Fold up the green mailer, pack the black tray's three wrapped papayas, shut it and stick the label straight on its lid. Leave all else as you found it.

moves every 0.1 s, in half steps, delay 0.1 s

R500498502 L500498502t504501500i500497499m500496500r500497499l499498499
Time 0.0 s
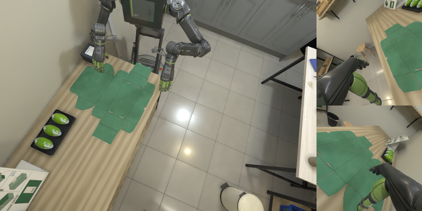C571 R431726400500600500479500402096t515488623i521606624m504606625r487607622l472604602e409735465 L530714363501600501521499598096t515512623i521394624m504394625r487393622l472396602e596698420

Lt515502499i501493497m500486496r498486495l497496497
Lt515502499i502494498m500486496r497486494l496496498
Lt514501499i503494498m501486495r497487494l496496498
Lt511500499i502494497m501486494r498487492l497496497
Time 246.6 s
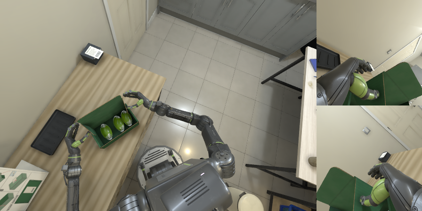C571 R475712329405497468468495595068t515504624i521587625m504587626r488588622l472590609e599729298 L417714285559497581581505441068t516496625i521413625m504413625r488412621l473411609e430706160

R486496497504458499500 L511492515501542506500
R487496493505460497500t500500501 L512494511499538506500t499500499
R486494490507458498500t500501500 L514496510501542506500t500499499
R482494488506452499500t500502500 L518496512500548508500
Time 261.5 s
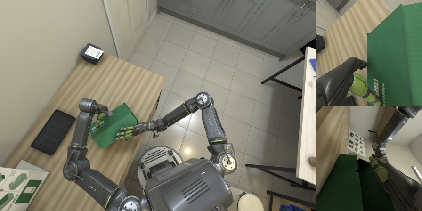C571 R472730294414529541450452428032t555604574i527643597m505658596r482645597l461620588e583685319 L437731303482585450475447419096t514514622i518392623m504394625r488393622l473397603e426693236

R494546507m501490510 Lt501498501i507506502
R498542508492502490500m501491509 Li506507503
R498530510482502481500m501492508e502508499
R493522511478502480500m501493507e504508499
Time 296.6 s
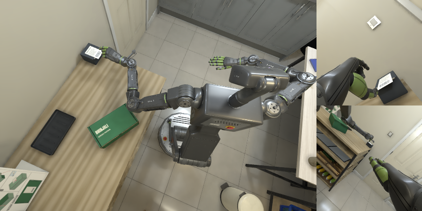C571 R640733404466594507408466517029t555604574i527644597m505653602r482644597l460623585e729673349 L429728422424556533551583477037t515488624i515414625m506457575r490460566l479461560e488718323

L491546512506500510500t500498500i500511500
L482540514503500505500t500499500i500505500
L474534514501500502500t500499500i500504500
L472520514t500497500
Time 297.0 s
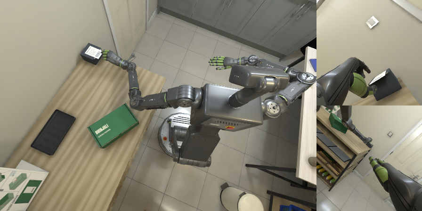C571 R640734404466594507408466517029t555604574i527644597m505653602r482644597l460623585e729673349 L426738425421550534546586480025t515481624i515425625m506457575r490460566l479461560e492723328

L473508510t500496499i500506499m500500499
L475502508t500499500i500501500m500499500
L475500508t500495499i500506499m500500499
L475500508t500501500i500499500m500500501
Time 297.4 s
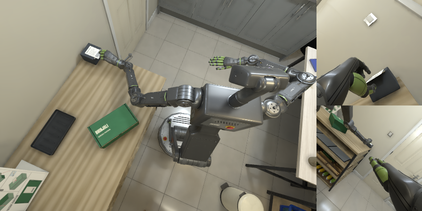C571 R640734404466594507408466517029t555604574i527644597m505653602r482644597l460623585e729673349 L420741428420550534546587480020t515478624i515429625m506457574r490460566l479461560e493723334

L478502507
L489502503
L498498500
hold
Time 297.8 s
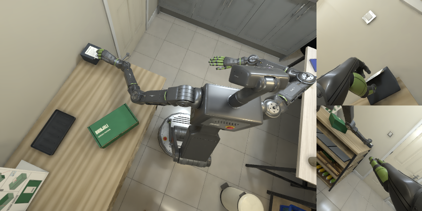C571 R640734404466594507408466517029t555604574i527644597m505653602r482644597l460623585e729673349 L416742430420550534546587480021t515479624i516428625m506457575r490460566l479461560e493722338

hold
Lt500496500i500503500
L500496498
Li499504500
Lt499497500i499503500
Li500504500
Lt500497500i500504500
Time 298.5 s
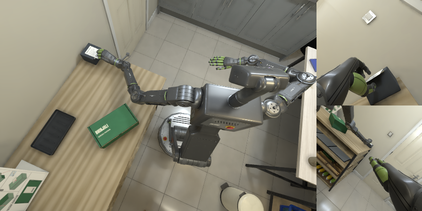C571 R640734404466594507408466517029t555604574i527644597m505653602r482644597l460623585e729673349 L416742430420550534546587480015t515475624i515432625m506457575r490460566l479461560e493722338

Lt500497500i500504500
Li500504500
Lt500497500i500504500
Lt500497500i500504500
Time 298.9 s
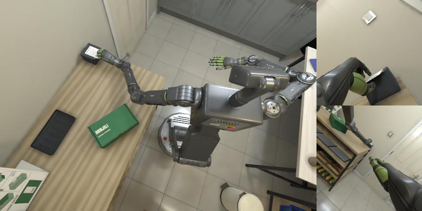C571 R640734404466594507408466517029t555604574i527644597m505653602r482644597l460623585e729673349 L416742430420550534546587480009t515471624i515436625m506457575r490460566l479461560e493722338

Li500505500
Lt500497500i501505500
Lt500502500i501505500
Li501505500
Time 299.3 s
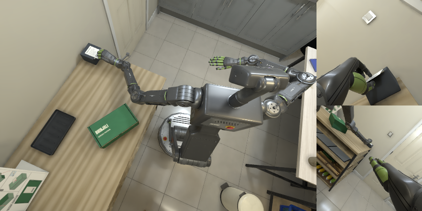C571 R640734404466594507408466517029t555604574i527644597m505653602r482644597l460623585e729673349 L416742430420550534546587480003t515468624i516443625m506457575r490460566l479461560e493722338

Li500505500
Li500504500
Lt500495499i500504498m500500499
Lt500492499i501506497m500500497r500499498l500499498
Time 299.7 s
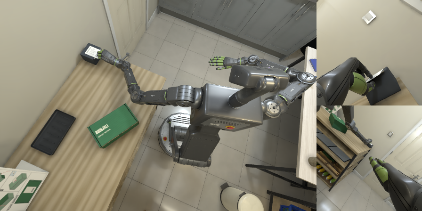C571 R640734404466594507408466517029t555604574i527644597m505653602r482644597l460623585e729673349 L416742430420550534546587480004t515471624i516446626m506457575r490460566l479461560e493722338

Lt501493499r500500497l501500497
Lt501495499i501505498m500500497r500500497l501500497
Li501506498m500500497r500500497l500500498
Lt500496499i501507498m500500497l500499498
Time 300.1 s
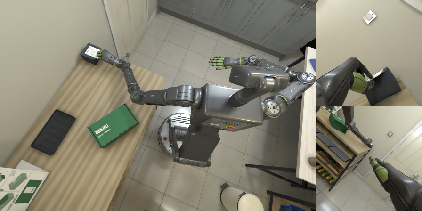C571 R640734404466594507408466517029t555604574i527644597m505653602r482644597l460623585e729673349 L416741430420550534546587480000t515465623i517449624m506457572r490460563l479461557e493722338

L502494499t500495498i501508497m500500497r500499497l500499498
L502486499t501493498i502509496m500500497l501499498
L503466497t501492498i502510496m500500497r500499497l500499498
L505438495t501491498m500500497l500499498e479478483
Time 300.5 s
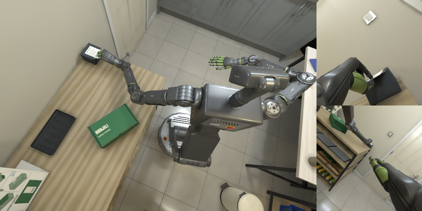C571 R640734404466594507408466517029t555604574i527644597m505653602r482644597l460623585e729673349 L416741430420550534546587480000t515464623i517450624m506457568r490459560l479460554e493722338

L512418495m500500497r500499498l500499498e475470477
L516412492i501508497m500499498r500499498l500499498
L521416489i501509497m500499498
L526420486t501492497m500499499r499499499
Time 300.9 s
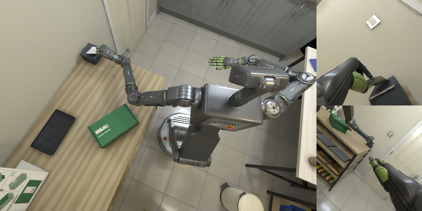C571 R641734404466594507408465517029t555604574i527644597m505653602r482644597l460623585e729673349 L418726429420550534546587480000t515462623i518452624m506456564r490458557l478458552e488717334

L524440487t501491497r499499499
L512468493
hold
Lt502490497i502509496
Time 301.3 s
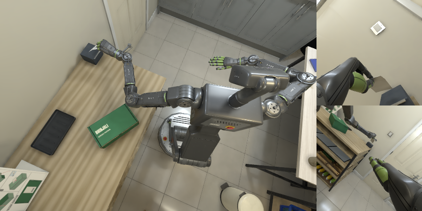C571 R640734404466594507408466517029t555604574i527644597m505653602r482644597l460623585e729673349 L422714427421550534546587480000t515463623i517452624m506455563r490457556l478458551e486714330

hold
R500498498
R494494501501500504500
R482486506502502509500
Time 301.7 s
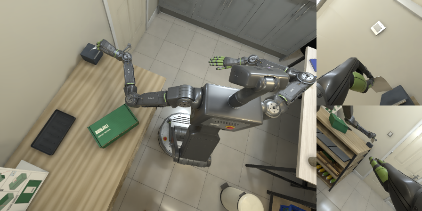C571 R640734404466594507408466517029t555604574i527644597m505653602r482644597l460623585e729673349 L422714427420550534546587480000t515463623i518452624m506455563r490457556l478458551e486714330

R470478511504504515500
R461468517505506522500
R451460523506510526500
R445452532505514532500e486530517
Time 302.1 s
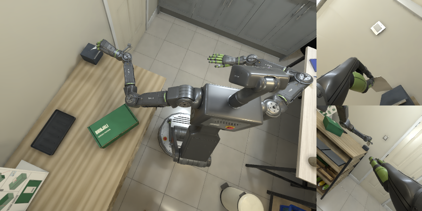C571 R634729407457590510412456519030t555604574i527644597m505653602r482644597l460623585e728677350 L422714427420550534546587480000t515463623i518452624m506455563r490457556l478458551e486714330

R444444538504518536500e483534519
R446438543503522540500e482544516
R451436548500526541500e480556514
R462434555496530542500e476560513
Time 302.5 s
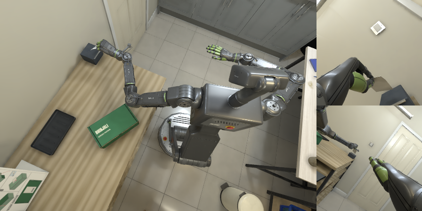C571 R621717416437575519430434528030t555604574i527644597m505653602r482645597l460623585e725684354 L422714427420550534546587480000t515463623i518452624m506455563r490457556l478458551e486714330

R476440558490534543500e473570508
R491448562483538543500e471578501 Lt502490497
R507464563476540541500
R522482563468540538500
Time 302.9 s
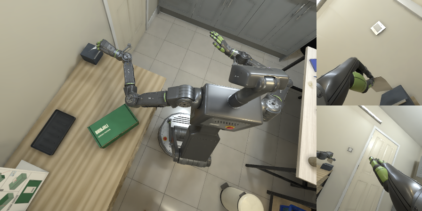C571 R614703431422553533467420550030t555604574i527644597m505653602r482645597l460623585e718702356 L422714427420550534546587480000t515463623i518452624m506455563r490457556l478458551e486714330

R533502557460538536500e461588482
R540524549456534528500e458588478
R531544541462524505500e459564490
R513548532476512474500e466526512
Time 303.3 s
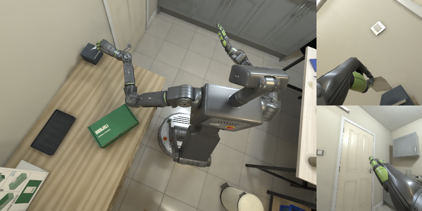C571 R620704442420546539498433574030t555604574i527644597m505653602r482645597l460623585e712714353 L422714427420550534546587480000t515462623i518452624m506455563r490457556l478458551e486714330

R495540519488498454500e473496528 Lt503490496
R488534507495486445500e476482533
R486530497497480446500e477478534
R488524489498474448500e479476534
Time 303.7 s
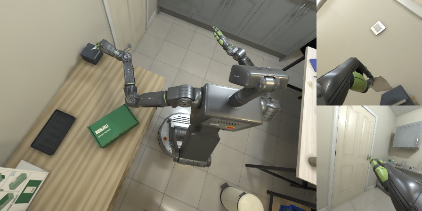C571 R621715447439573531477447582030t555604574i527644597m505653602r482645597l460623585e705715359 L422714427420550534546587480000t516462623i518452624m506455563r490457556l478458551e486714330

R490520481499468452500e480476532
R490514475500464457500e481476528
R490510473501464463500e481476526
R491506471502464467500e484478523
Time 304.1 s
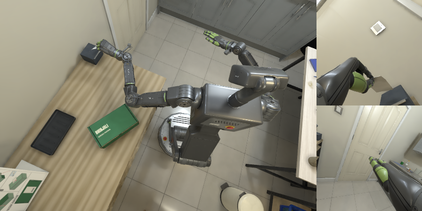C571 R619721443462591518443461572030t555604574i527644597m505653602r482645597l460623585e701710365 L422714427420550534546587480000t516462623i518452624m506455563r490457556l478458551e486714330

R493502471502466474500e485480521
R496498474501468478500e486482517
R497496477500472482500e486484515
R499494479501478488500
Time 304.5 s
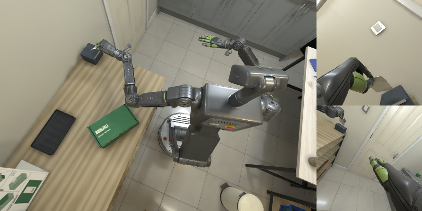C571 R618722438475596512422473557030t555604574i527644597m505653602r482645597l460623585e699707368 L422714427420550534546587480000t516462623i518452624m506455563r490457556l478458551e486714330

R498496483500482492500
R500496490501488494500
R501496494
hold
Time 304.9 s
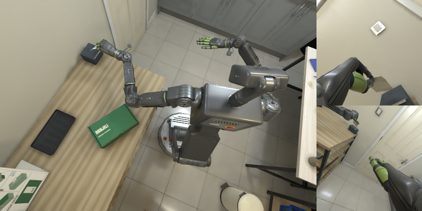C571 R617721435481598510413479545030t555604574i527644597m505653602r482645597l460623585e698704370 L422714427420550534546587480000t516462623i518452624m506455563r490457556l478458551e486714330

hold
Lt504489497i500509497
hold
L528490505502504500500e498498500
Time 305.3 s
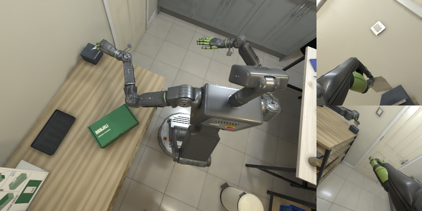C571 R617721434481598510413479545030t555604574i527644597m505653602r482645597l460623585e698704370 L422714427420550534546587480000t516462623i518452624m506455563r490457556l478458551e486714330

L575476520504512501500e499500496
L609468533504520501500e502506499
L621470535504526501500e506508501
L621474537506528499500e505508503
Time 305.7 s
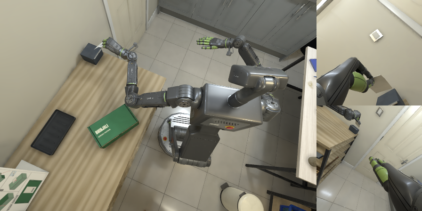C571 R617721434481598510413479545030t555604574i527644597m505653602r482645597l460623585e698705370 L435711432423549542544587478000t516462624i517452625m506455563r490457556l478458551e486714329

L618480539508532500500e506508508
L616486538508534500500e506510508
L616488538508536500500e508512510
L619494537510538500500e510514511
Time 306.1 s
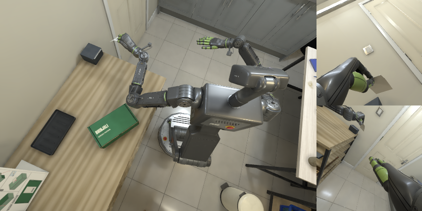C571 R617721434481598510413479545030t555604574i527644597m505653602r482645597l460623585e698704370 L461707441435546560539588473000t516462624i517452625m506455563r490457556l478458551e488716330

L622498534510540500500e512516509
L621504527510540500500e515518508
L620506521510540500500e515522506
L622508513510542500500e516522504
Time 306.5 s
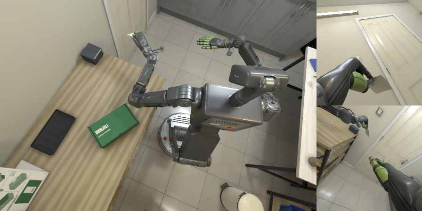C571 R617721434481598510413479545030t555604574i527644597m505653602r482645597l460623585e698705370 L491707450458541581529591470000t516462624i517452625m506455563r490457556l478458551e491721333

L624506505510542500500e518524502
L622504497508540500500e520524501
L624502491508538500500e520524501
L623500485508538500500e522524503
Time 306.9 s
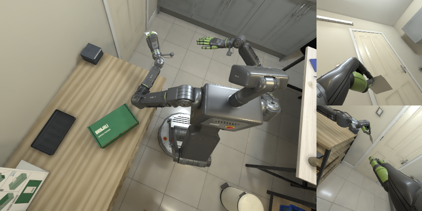C571 R617721434481598510413479545030t555604574i527644597m505653602r482645597l460623585e698705370 L516709452481536591521592468000t516462624i517452625m506455563r490457556l478458551e494725333

L623496478508536500500e524524504
L622492472508532500500e525524506
L622490470508530500500e528524511
L621488468506528499500e531526516
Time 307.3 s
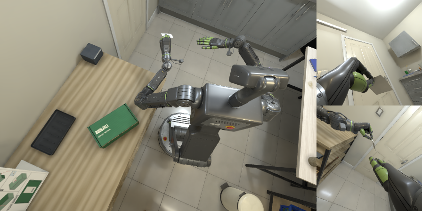C571 R617721434481598510413479545030t555604574i527644597m505653602r482645597l460623585e698704370 L543708448506530595513594469000t516462624i517452625m506455563r490457556l478458551e499730334

L621486466506524499500e536528521
L593486471504518501500
L545492484502508500500
hold
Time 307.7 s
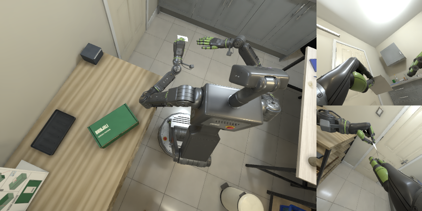C571 R617721434481598510413479545030t555604574i527644597m505653602r482645597l460623585e698705370 L568706441522526594508595471000t516462624i517452625m506455563r490457556l478458551e506736338

hold
hold
hold
hold
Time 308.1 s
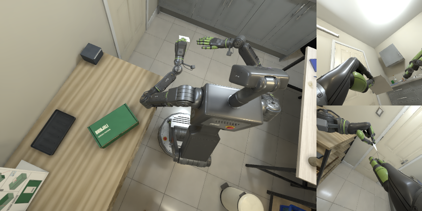C571 R617721434481598510413479545030t555604574i527644597m505653602r482645597l460623585e698704370 L569706441523526594508596472000t516462624i517452625m506455563r490457556l478458551e507736338

L502500499
L500500498
hold
hold
hold
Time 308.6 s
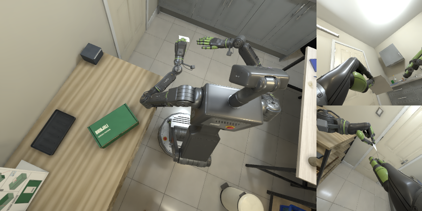C571 R617721434481598510413479545030t555604574i527644597m505653602r482645597l460623585e698704370 L569706441523526594508595471000t516462624i517452625m506455563r490457556l478458551e507736337

B497497503
Lt503489496 B488489511
B477478522
B468469531
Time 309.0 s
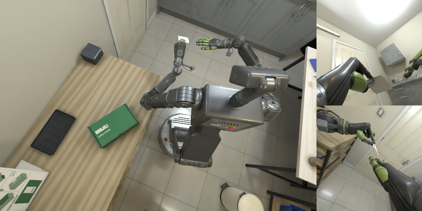C571 R616722430481598508412480542030t555604574i527644597m505653602r482645597l460623585e700705367 L567707436520527594509595471000t516462624i517452625m506455563r490457556l478458551e510736329

B465464535
B467467532
B475475524
B486487513
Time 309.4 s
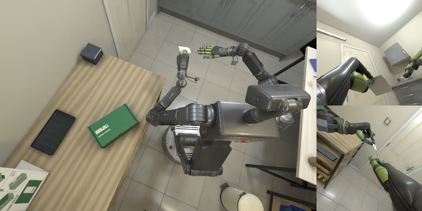C571 R618720413480598508409478534030t555604574i527644597m505653602r482645597l460623585e704705361 L569705414511526596511596473000t516462624i517452625m506455563r490457556l478458551e517736308

B495499508
B496509513
B490516525
B483522538
